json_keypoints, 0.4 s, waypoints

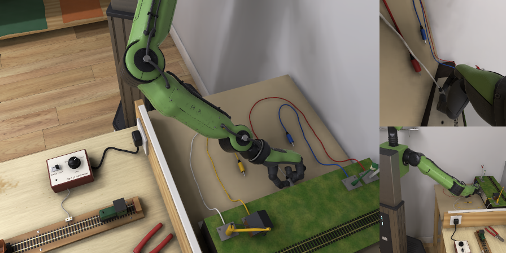R 470 -581 43, 51 -52 -68, 82 54 21, 2, tips 17 34 107, 19 57 107, 6 45 63, -10 43 55. Base. Camera 198 -984 841, -3 56 -83, 98 16 7
{"arm": {"points": [408.5, -518.5, 124.8, 461.1, -586.7, 40.5, 479.3, -574.8, 45.1], "thumb": [17.5, 33.8, 106.6], "index": [18.6, 56.5, 107.2], "middle": [6.4, 45.4, 63.1], "ring": [-9.9, 42.8, 55.4]}, "base": [0.0, 0.0, 0.000]}

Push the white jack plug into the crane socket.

{"arm": {"points": [409.0, -525.6, 125.5, 462.7, -593.1, 41.5, 479.1, -582.6, 45.9], "thumb": [20.4, 55.8, 92.7], "index": [23.5, 36.2, 93.3], "middle": [6.4, 45.5, 63.1], "ring": [-9.9, 43.4, 55.7]}, "base": [0.1, 0.0, 0.000]}
